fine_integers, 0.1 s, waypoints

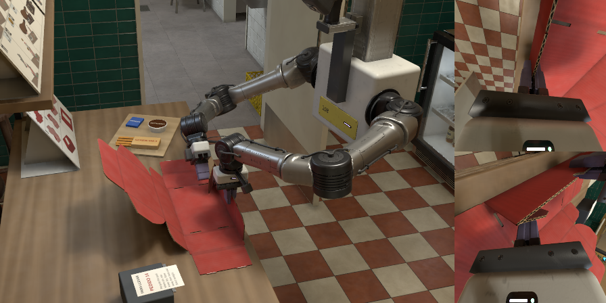R 543 -65 55, 11 70 -71, 11 70 70, 0. L 521 80 60, 1 0 -100, 99 -16 1, 3. Base. Camera 1130 1274 1022, -38 -77 -51, -90 44 2
54277,-6548,5499,2267,28411,11711,0,52093,8027,5970,23876,20314,114,255,0,0,0

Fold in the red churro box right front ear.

52023,-5468,5501,2126,28266,11813,0,51904,7957,5734,23936,20299,-46,0,-7,-6,-4
